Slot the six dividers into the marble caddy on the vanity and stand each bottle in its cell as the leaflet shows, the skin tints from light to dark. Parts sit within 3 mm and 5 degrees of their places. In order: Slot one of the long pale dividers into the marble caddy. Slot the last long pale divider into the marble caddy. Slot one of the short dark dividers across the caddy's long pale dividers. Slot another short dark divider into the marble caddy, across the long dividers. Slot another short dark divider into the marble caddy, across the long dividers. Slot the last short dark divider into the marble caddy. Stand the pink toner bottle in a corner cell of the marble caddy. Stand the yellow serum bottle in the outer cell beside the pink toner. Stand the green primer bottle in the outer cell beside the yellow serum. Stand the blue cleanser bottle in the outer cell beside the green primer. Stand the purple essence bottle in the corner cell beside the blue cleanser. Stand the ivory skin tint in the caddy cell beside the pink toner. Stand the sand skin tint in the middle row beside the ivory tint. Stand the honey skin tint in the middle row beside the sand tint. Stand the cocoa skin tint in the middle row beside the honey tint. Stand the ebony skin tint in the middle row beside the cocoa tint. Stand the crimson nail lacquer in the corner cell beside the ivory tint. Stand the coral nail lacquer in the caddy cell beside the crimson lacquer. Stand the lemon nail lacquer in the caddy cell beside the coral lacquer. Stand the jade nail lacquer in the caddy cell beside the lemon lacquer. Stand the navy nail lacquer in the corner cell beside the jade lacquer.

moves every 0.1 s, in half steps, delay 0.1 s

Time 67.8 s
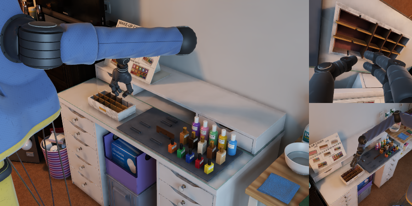C532 R445764699489595528411478540014t500481677i515517678m485518678e518645596

R561498432492466497500e537474449
R565500428492464497500e535476449
R565500428492464497500e533476449
R563502428492466495500e531476449
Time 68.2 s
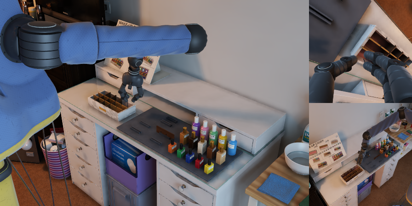C532 R459764684484597519403481515014t500481677i515517678m485518678e526639585

R565500428492466495500e527476454
R565500428492464495500e525478454
R565500430493464493500e522476456
R565502430495466493500e520472460
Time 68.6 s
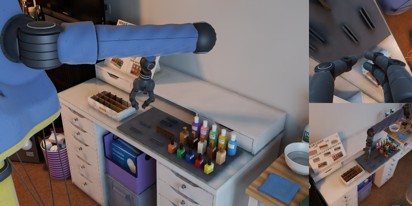C532 R474765667484598511402485489014t500481677i515517678m485518678e533634573

R563502428495466493500e518476462
R565500428495464491500
R565500428495464491500
R563502428495466493500
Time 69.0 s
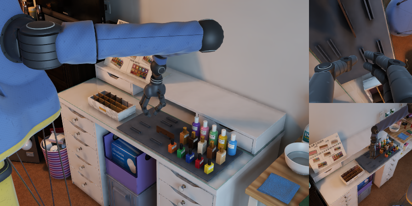C532 R489766651487599503408489464014t500481677i515517678m485518678e537628563

R565502430495466491500e515480455
R563504430497464492500e512482461
R559504434497464492500e512482459
R554506439499468492500e510490463
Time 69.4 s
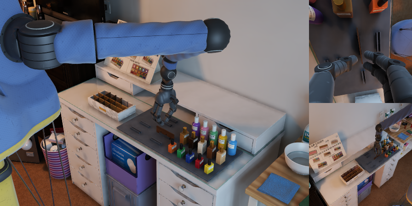C532 R503767635492600498420492440014t500481677i515517678m485518678e541623552

R543508452499476494500e507498469
R531504467498484496500e504494480
R512506481
R502496496500498498500
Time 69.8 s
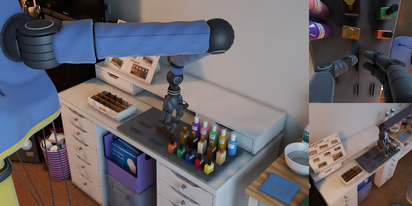C532 R512769625496600496431494428014t500481677i515517678m485518678e542621544

R498496500
hold
R496500500
R492516503
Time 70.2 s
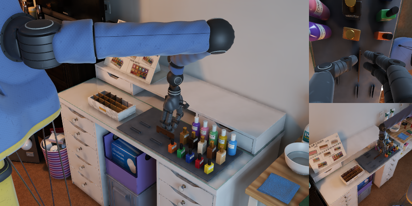C532 R512769625496600496431495427014t500481677i515517678m485518678e543621543

R487532509
R489536507
R494532503
R498522500
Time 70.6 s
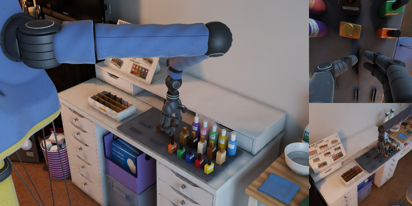C532 R511776627496600496431495428014t500481677i515517678m485518678e542625547

R498514498
hold
hold
hold
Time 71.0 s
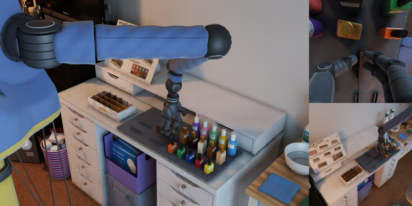C532 R511779627496600496431495428014t500481677i515517678m485518678e541627548

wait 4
Rt500506500i500496501m500495500
hold
Ri500495500m500495500
Rt500506500i500494500m500495500
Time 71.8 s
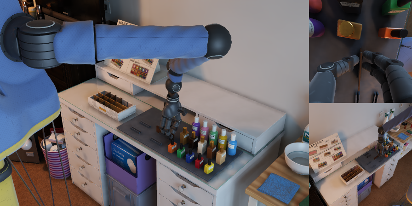C532 R511779627496600496431495428006t500486677i515514679m485514678e541627548

Rt500505500i500494500m500495500
Rt500501500i500494500m500495500
Rt500508496i500493497m500493497
Rt500518491i500487493m500487494
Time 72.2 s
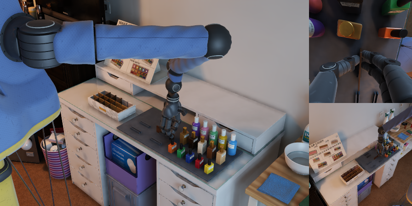C532 R511779627496600496431495428001t500487678i515510679m485511679e541627548

Rt500525486i500483490m500483491
Ri500483491
R496486500t500524487i500482491m500482491
R496470500i500482492
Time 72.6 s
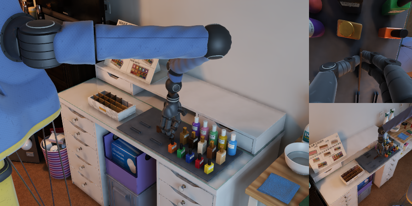C532 R511779627496600496431495428000t500490676i515510678m485510678e541627548

R496460502500498500500e502476496
R494460503500492500500
R491466507500482500500
R487474509498472500500
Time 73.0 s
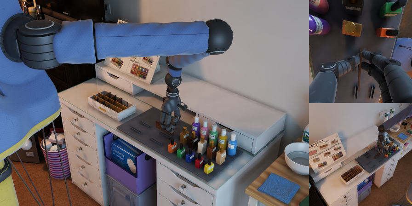C532 R510771627496600497435495424000t500490676i515510678m485510678e542622547

R480482518498466500500
R471484531500464500500
R456486542500462500500e488520543
R442486555500462500500e482526557
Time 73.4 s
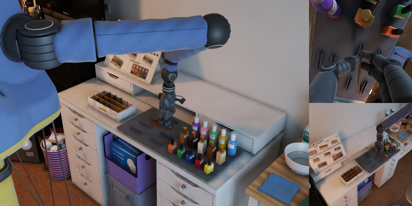C532 R505768633497600496457495410000t500490676i515510678m485510678e541619553

R435486564500462500500e474510578
R433486570500462500500e467498591
R433488570500462500500e465496587
R433488568500462500500e461494587
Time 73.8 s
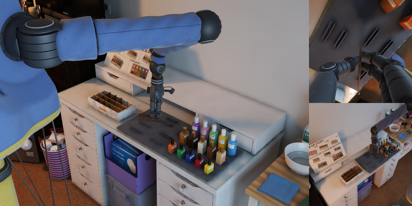C532 R492766647498600494485494401000t500490676i515510678m485510678e536621568

R433488568500462500500
R435488572500462500500
R435494570500464500500
R435492570502462500500
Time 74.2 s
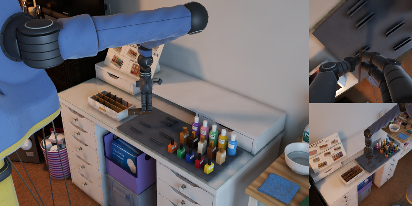C532 R478764663500600494514494401000t500490676i515510678m485510678e526620588

R435494570502462500500e446498579
R433496572500462500500e437496584
R435496570500462500500e436496578
R435498570500462500500
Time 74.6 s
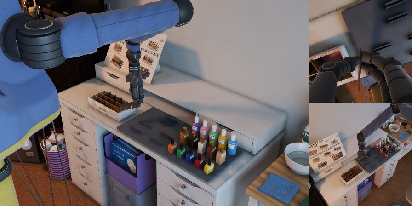C532 R464764680501600494543494410000t500490676i515510678m485510678e514618606

R439500566500464500500
R442504561502464500500
R455502550502468500500
R466504535502478498500
